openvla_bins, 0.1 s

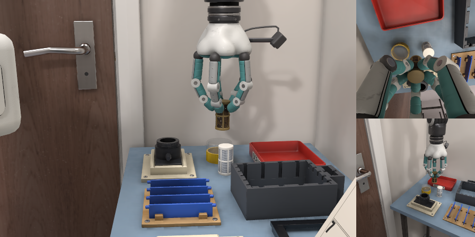R 84 -29 851, 1 97 24, -87 13 -48, 23, tips 0 -19 146, 19 -6 147, 12 16 146, -11 16 147, -18 -6 147. Camera 307, -1 -97 -24

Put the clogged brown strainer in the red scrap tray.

146 128 129 128 128 128 13 128 128 128 128 128 128 128 128 128 128 128 128 128 128 128
